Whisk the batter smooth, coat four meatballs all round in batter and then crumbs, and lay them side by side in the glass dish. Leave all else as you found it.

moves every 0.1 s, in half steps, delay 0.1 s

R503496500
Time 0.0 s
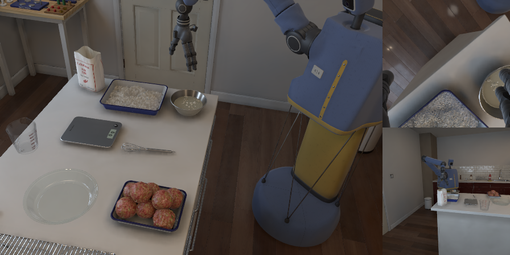C538 R503704645500600501557500418152t500408677i515590678m485590678e566590731

R502492493499498501500
R501484483498496504500
R498468469497492506500
R497454453494488508500
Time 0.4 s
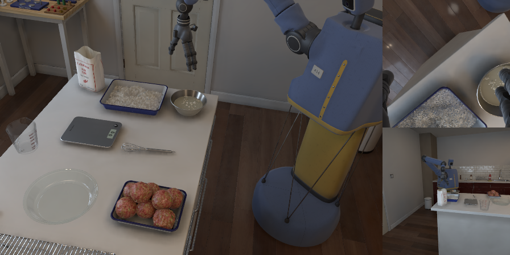C538 R502701641498600499560500420152t500408677i515590678m485590678e566588729

R494440440491482511500
R491430429490478512500
R490426422487478512500
R490426419487478512500
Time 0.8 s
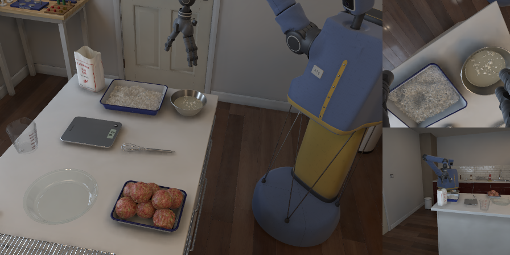C538 R500688626491599491571500429152t500408677i515590678m485590678e569583725

R489424420487478512500
R489424420485478511500
R489424423484476512500
R489426423484476512500
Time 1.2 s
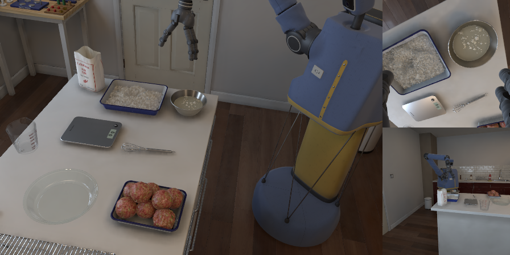C538 R496672609485597480582500442152t500408677i515590678m485590678e570578720

R490430427484480509500
R491438435486482508500
R493452452488486505500
R497466467493490504500
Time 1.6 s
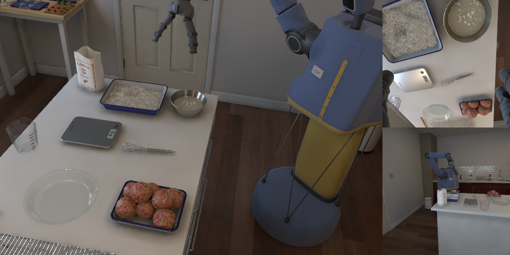C538 R494660595484594469589500454152t500408677i515590678m485590678e570576716

R501480483494494503500
hold
hold
hold
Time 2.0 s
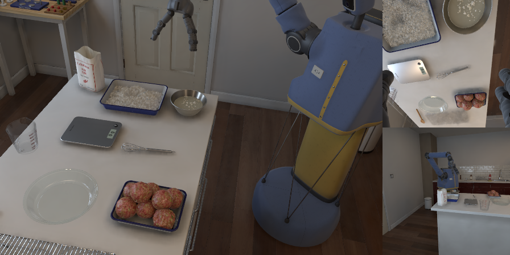C538 R493658593484593466590500456152t500408677i515590678m485590678e570577716

hold
hold
R504496499
R507494499
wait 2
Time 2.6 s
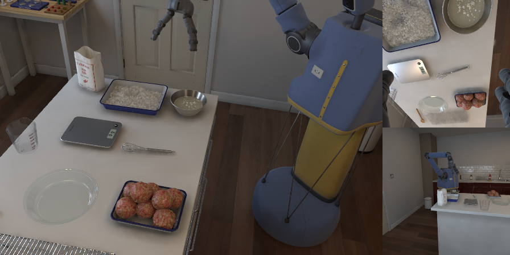C538 R494657593484593466590500456152t500408677i515590678m485590678e570577716

hold
R504496499
R504490499e492500500
R504478499e492490500
R504468499e493478501
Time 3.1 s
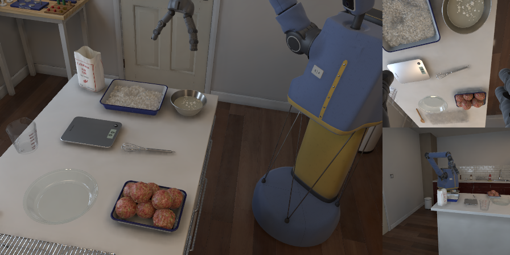C538 R494656593484593466590500456152t500408677i515590678m485590678e570575717

R504460499e494468500
R504452499e496462498
R503444500e499458499
R503448500e497460500
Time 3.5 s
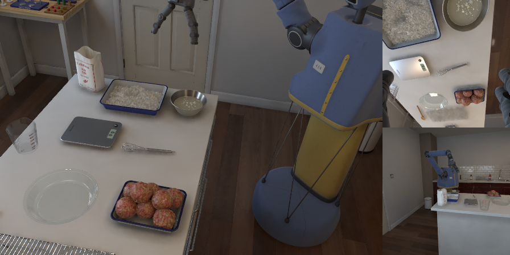C538 R494647593484593466590500456152t500408677i515590678m485590678e570566716

R503452500e496460498
R504456499e494462500
R504454499e494462500
R504454499e494462500
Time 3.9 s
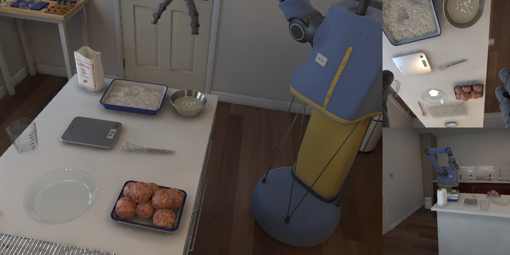C538 R494637593484593466590500456152t500408677i515590678m485590678e570557716

R503456500e494462500
R503456500e494462500
R504454499e494462500
R504454499e494462500
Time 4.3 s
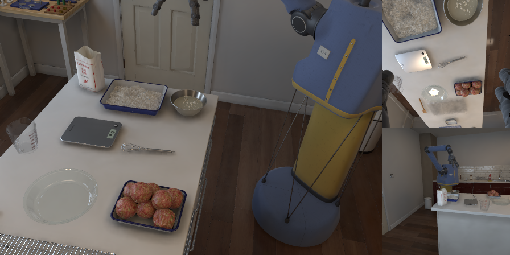C538 R494628593484593466590500456152t500408677i515590678m485590678e570548716

R504456499e494462500
R504454499e494462500
R504454499e494462500
R504456499e496462501
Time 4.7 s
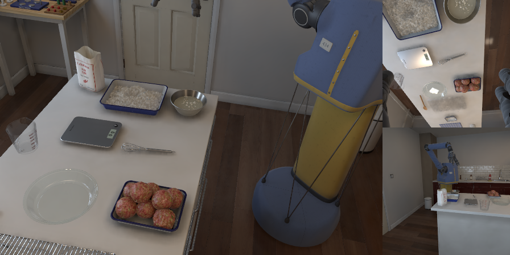C538 R494619593484593466590500456152t500408677i515590678m485590678e570539716

R503454500e496462501
R503454500e496462501
R504456499e494462500
R504456499e494462500
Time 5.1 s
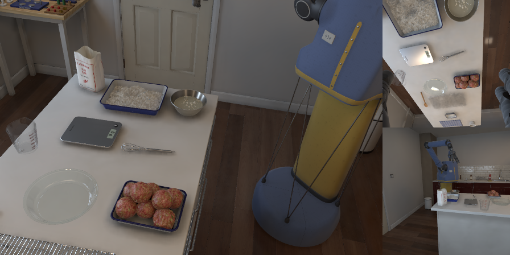C538 R494610593484593466590500456152t500408677i515590678m485590678e570530716

R504454499e494462500
R504460499e493464501
R506468500e490470504
R506480500e491482503
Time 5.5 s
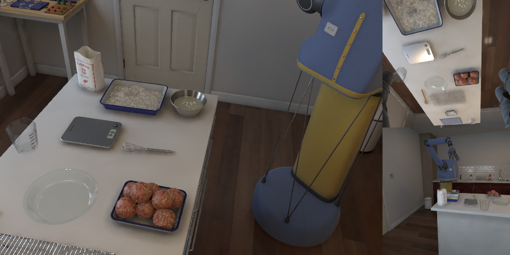C538 R494602593484593466590500456152t500408677i515590678m485590678e570521716

R504490499
hold
hold
hold
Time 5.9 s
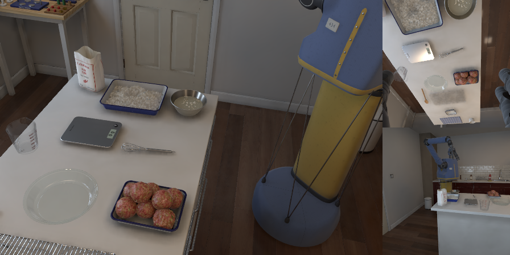C538 R494600593484593466590500456152t500408677i515590678m485590678e570520716

hold
B502501501
B507504502
B512507504
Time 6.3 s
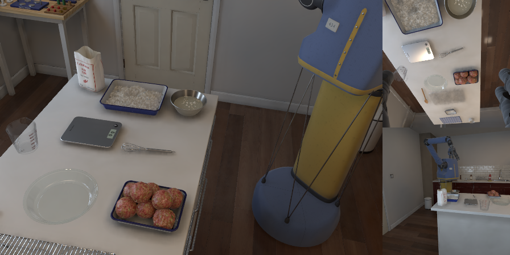C538 R494600591484593466590500457152t500408677i515590678m485590678e569520715

B516510506
B521512508
B526515510
B530517511
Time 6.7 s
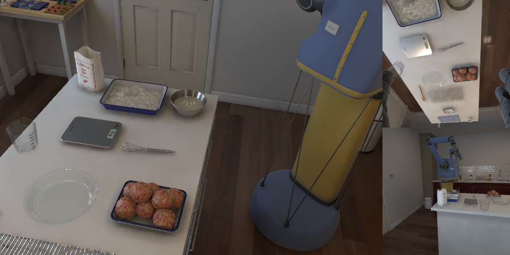C538 R490600576485593466591500459152t500408677i515590678m485590678e562520702

B534520512
B538522514
B541524516
B545526517
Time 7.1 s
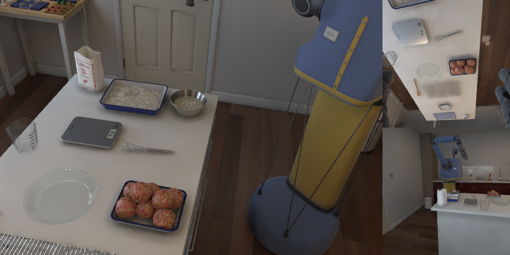C538 R485600552486593465593500462152t500408677i515590678m485590678e552520680

B548528517
B550529518
B552531520
B553532520
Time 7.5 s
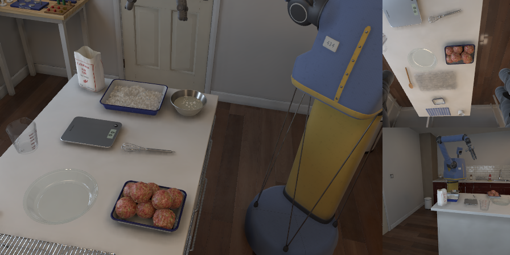C538 R479600517488593464595500468152t500408677i515590678m485590678e539520649

B554532520
B555532521
B556533521
B556533521
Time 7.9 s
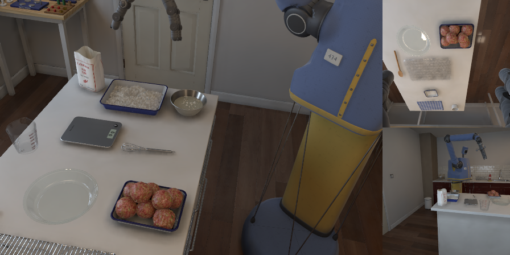C538 R475600479490593464596500473152t500408677i515590678m485590678e527520614

B555533520
B554532520
B553531520
B551530519
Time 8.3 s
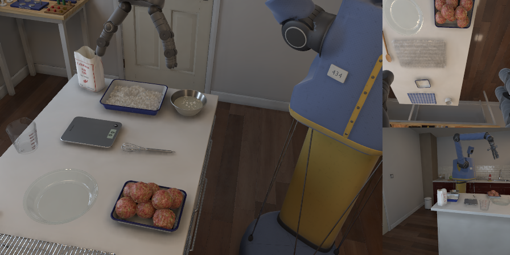C538 R473600440492593463598500479152t500408677i515590678m485590678e517520579

B549529518
B547527517
B544526516
B540524515
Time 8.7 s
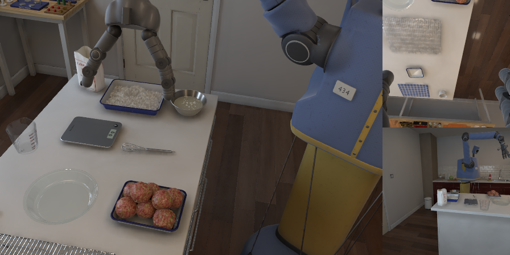C538 R473600407494593463599500484152t500408677i515590678m485590678e510520548

B536521514
B533519512
B529517511
B524514509
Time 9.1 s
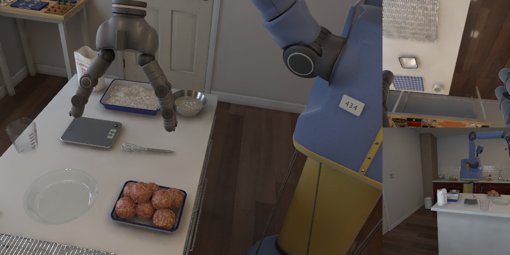C538 R475600384496593463599500488152t500408677i515590678m485590678e506520526

B519511507
B515509505
B510506504
B505503502
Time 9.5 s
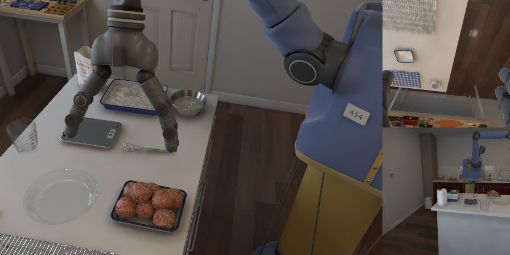C538 R476600373496593463599500490152t500408677i515590678m485590678e505520516

hold
hold
hold
hold
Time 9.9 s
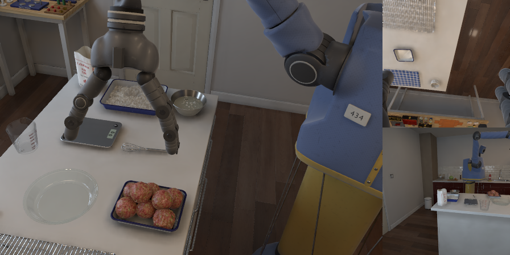C538 R476600373496593462599500490152t500408677i515590678m485590678e505520515

hold
hold
R504496502
hold
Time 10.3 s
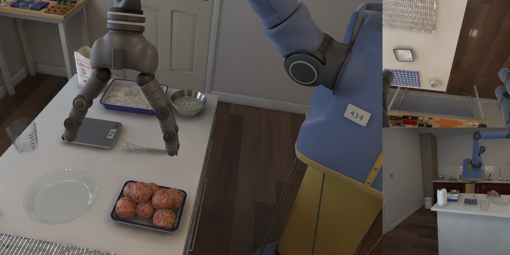C538 R476600372496593463599500490152t500408677i515590678m485590678e505520515

hold
hold
hold
hold
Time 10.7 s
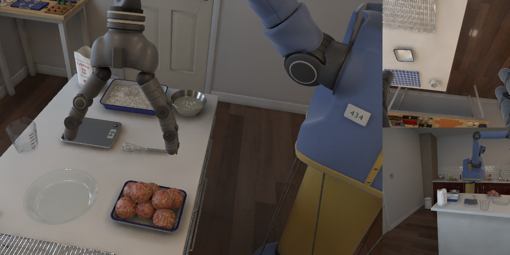C538 R476600373496593463599500490152t500408677i515590678m485590678e505520515

hold
R504498502t500501500i500499500m500499500
R502506511500504500500t500509500i500491500m500491500
R501514524503506500500t500512500i500488500m500488500
R497528544503512500500t500511500i500489500m500489500
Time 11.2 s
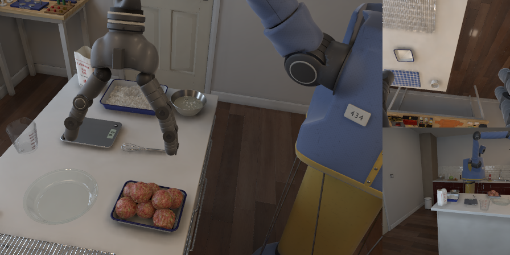C538 R476602374496593463599500488149t500413677i515585679m485585679e504521517

R495542559504518499500t500509499i500490499m500490499
R493560580506522497500t500507500i500489500m500489500
R490568592507526499500t500506500i500489500m500489500
R491574599507530499500t500506500i500489500m500488500
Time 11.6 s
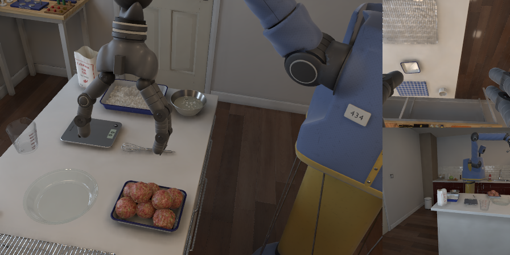C538 R473612388492594467597499475123t500425677i515571678m485571678e502527528

R494576599509530497500t500507500i500489500m500489500
R494576599509528497500t500507500i500489500m500489500
R494576599509528497500t500508500i500489500m500489500
R495576600510530496500t500508500i500488500m500488500
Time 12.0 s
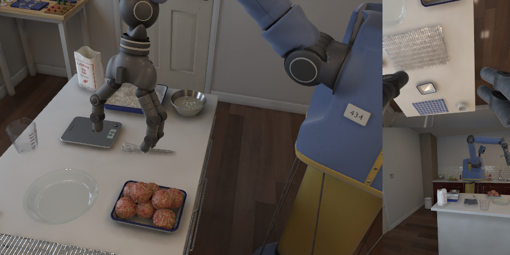C538 R471629410487595473589499454103t500433677i515558678m485558678e498537543

R498576600509530495500t500509499i500488497m500488497
R501576600509530495500t500509500i500488492m500488492
R503578601509530495500t500509500i500488486m500488486e496554558
R505578599509530495500t500509500i500488485m500488485e508538555
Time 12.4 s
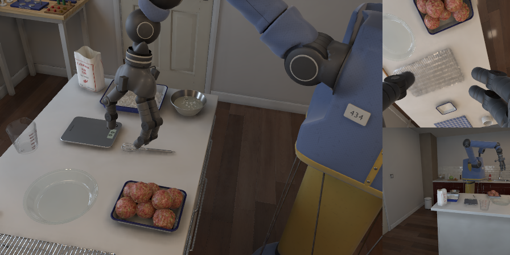C538 R469647432486597481577499436077t500443677i515543673m485542673e496550556

R508576599507530496500t500511494i500489489m500490489e522518553
R512576601507530496500t500512490i500490495m500490495e526512552
R515574601507530496500t500512485i500491498m500492498e521528555
R516576600507530493500t500512486i500494499e515544560
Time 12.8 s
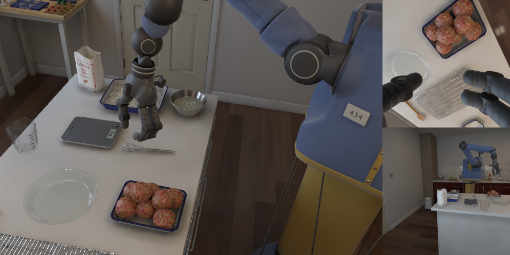C538 R471664453486598488561499420050t500457670i515529661m485529661e501555569

R516578600506530492500t500510491e521538555
R518578598504530493500t500508496i500499500m500498500e529520549
R522574600506530495500t500506499
R526574599506530495500t500505500
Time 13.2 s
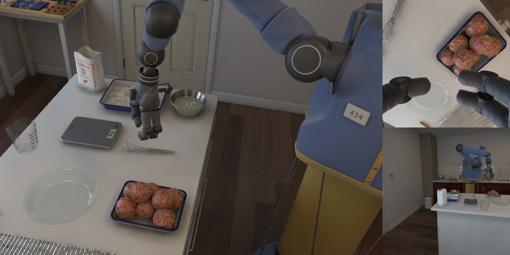C538 R474681475489599494541499409033t500469658i515525660m485525660e507560580

R529574599504530493500
R529574599504530493500
R529574599502528493500t500501500
R529574596502528493500
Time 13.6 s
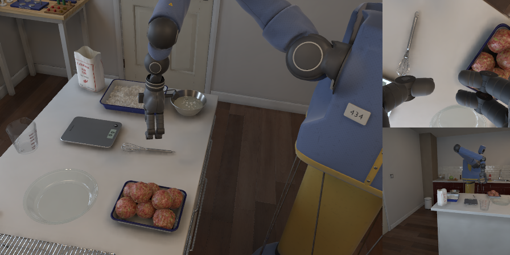C538 R479698496494600499520500402029t500473658i515525660m485524660e516558587

R531572595502528493500
R528562583503524494500
R523550566502520496500
R518534546500514497500
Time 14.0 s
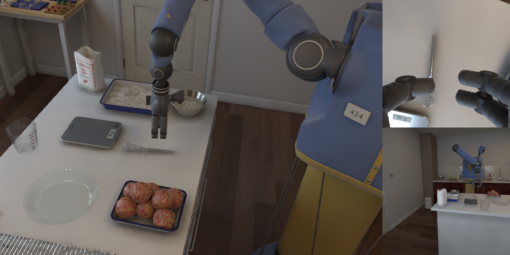C538 R485713515499600500501500400029t500474658i515525660m485524660e521557591

R512520530501510499500
R508508514
hold
R501496499500500500500
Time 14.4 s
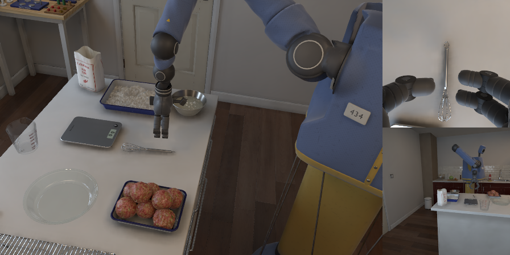C538 R487718521500600500495500400029t500474658i515525660m485524660e522557592

R501496499
R501500499
R501510499
R500524500500498500500
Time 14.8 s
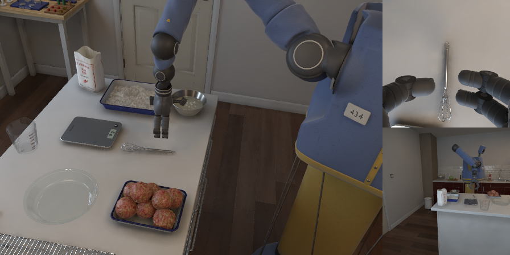C538 R487718520500600500495500400029t500474658i515525660m485524660e521558591

R499548501
R496568501500498503500
R494576500500496503500
R496572501500496503500
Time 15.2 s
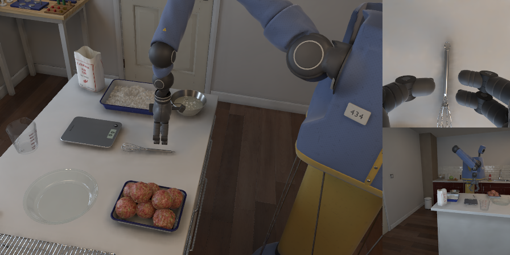C538 R486730521500600500497500400029t500474658i515525660m485524660e513566590

R499562501
R503550500
R503534500
R503518500
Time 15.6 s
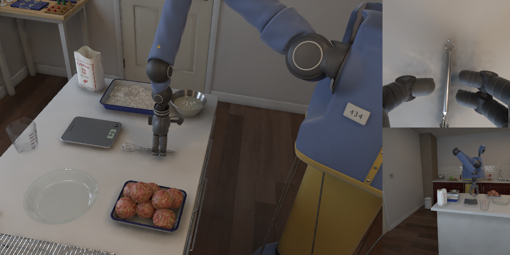C538 R485744521499600500498500400029t500474658i515525660m485524660e507574588

R503506500
hold
hold
hold
hold
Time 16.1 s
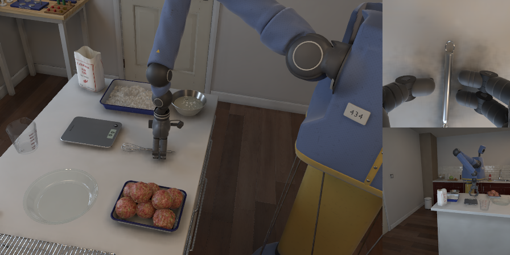C538 R485745521499600500498500400029t500474658i515525660m485524660e506575588

R501496499
hold
R501498499
R501498499
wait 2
R503500500
R503504500
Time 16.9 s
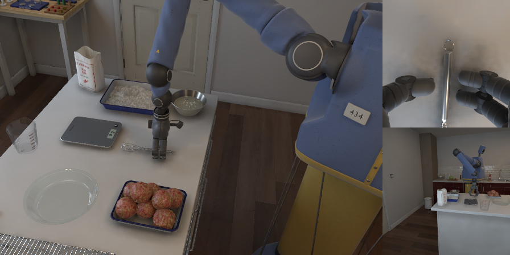C538 R485745520499600500498500400029t500474658i515525660m485524660e506575588

R503508500
R503508500
R503496500
Ri500500501
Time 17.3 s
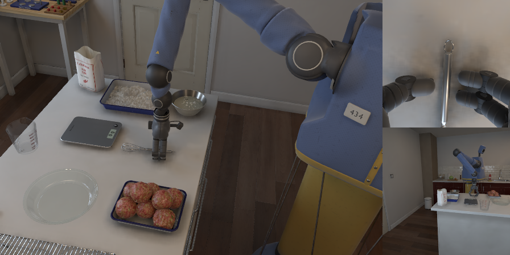C538 R485746520499600500498500400028t500474658i515525659m485524660e506576587

hold
hold
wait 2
Rt500505500i500495500m500495500
hold
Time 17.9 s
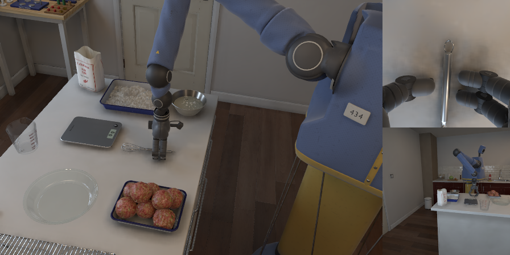C538 R485746520499600500498500400028t500474658i515525660m485524660e506576587

Ri500495500m500495500
Rt500503500i500495500m500495500
Rt500502500i500495500m500495500
Rt500503500i500495500m500495500
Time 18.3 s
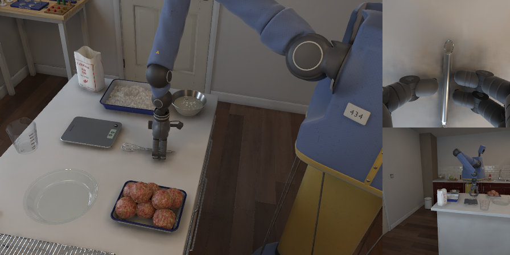C538 R485746520499600500498500400017t500479658i515519660m485518660e506576587

Rt500503500i500495500m500495500
Rt500504500i500495500m500495500
Rt500504500i500495500m500495500
Rt500499500i500495500m500499500
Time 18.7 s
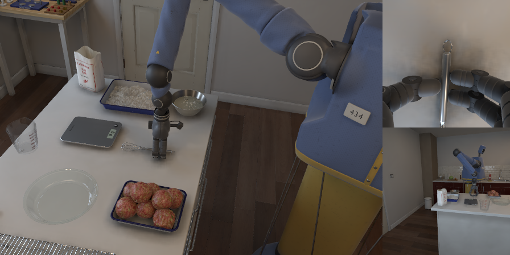C538 R485746520499600500498500400009t500482659i515513660m485513660e506576587

Rt500502498i500498499m500497498
Rt500508495i500494496m500493496
Rt500514492i500491494m500489494
Rt500514492i500490494m500489494
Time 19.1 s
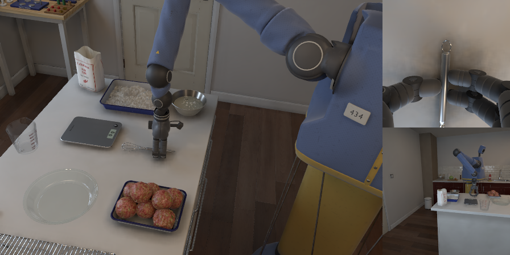C538 R485746520499600500498500400006t500483658i515511659m485511660e506576587

R501496499t500514492i500489494m500488494
R501488499t500514493
R503478500
R506466503
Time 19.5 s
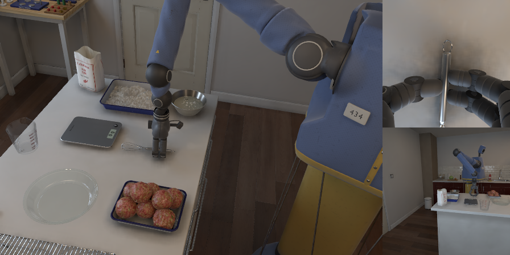C538 R484744520499600500498500400005t500484658i515511659m485511660e506575588

R508454509
R515446525500498497500
R521442546500498494500
R533444571500496489500
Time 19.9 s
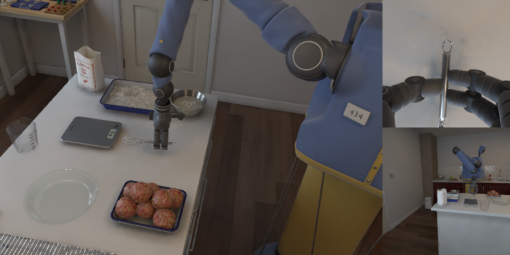C538 R487734526500600500499500400003t500485658i515510659m485510660e515564590

R543448591499496484500
R549452605501496483500e570434514
R550454609501496483500
R550456612501496483500
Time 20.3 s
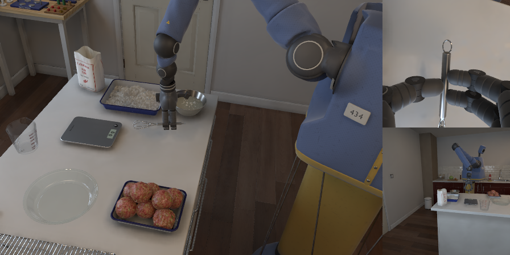C538 R497724547512599500502500400003t500485658i515511659m485510660e530548592

R550456612501494483500
R551454611502494482500
R550454609502496482500
R548454611503496483500
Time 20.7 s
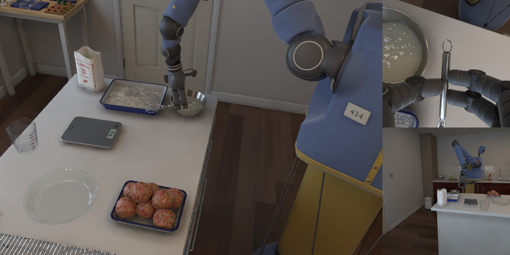C538 R508715571524597501505499400003t500485658i515511659m485510660e542536590

R548456608503494483500
R545460595503496483500
R537466578503496486500e498488489
R526476555502498490500e493498493
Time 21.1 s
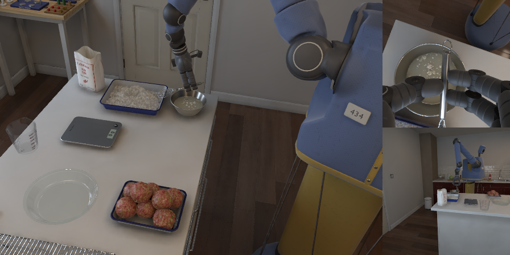C538 R517706592534594503509500400003t500485658i515511659m485510660e546529587

R516484535502498493500e489502494
R508492514e485506495
R503496503e486506499
hold
